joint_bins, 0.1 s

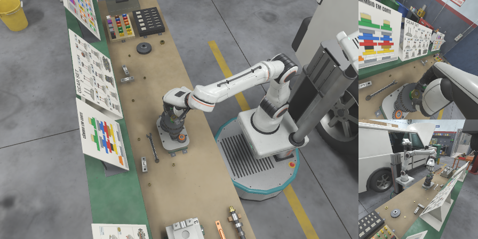R joints -16 10 73 -72 109 44, 621 27 1044, 0 0 -100, 42 -91 0, 13, tips 18 43 176, 24 91 179, 9 64 89, -14 61 79, -31 60 72. Torso joints 286. Base. Camera 790 641 2060, -16 -50 -85, -96 28 1

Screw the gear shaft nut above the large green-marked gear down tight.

128 128 128 128 128 128 35 128 125 128 127 132 128 128 127 130 128 127 130 127 128 129 128 128 128 128
